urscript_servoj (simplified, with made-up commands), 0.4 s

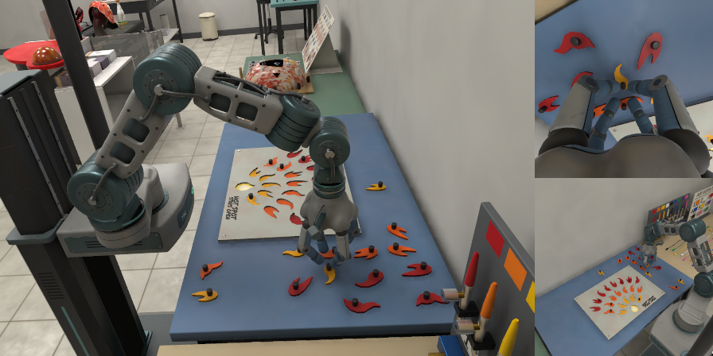R joints 79 -74 33 90 0 57 -118, 520 -196 46, -1 0 -100, -40 91 1, 25, tips 0 -22 158, 22 0 157, 0 22 157, -22 0 158. Torso joints 583. Base. Camera 459 -831 642, -7 84 -53, 100 2 -9
servoj([1.3785, -1.3001, 0.5733, 1.5788, -0.0041, 0.9969, -2.0616])
rq_move(215)
set_thumb([0.000, -0.022, 0.158])
set_index([0.022, 0.000, 0.157])
set_middle([0.000, 0.022, 0.157])
set_ring([-0.022, 0.000, 0.158])
set_torso([0.583])
set_base([0.000, 0.000, 0.0000])

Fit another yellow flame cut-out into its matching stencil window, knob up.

servoj([1.3853, -1.2955, 0.5772, 1.5851, -0.0027, 0.9784, -2.0393])
set_thumb([0.000, -0.022, 0.157])
set_index([0.023, 0.000, 0.158])
set_base([0.000, 0.000, 0.0002])
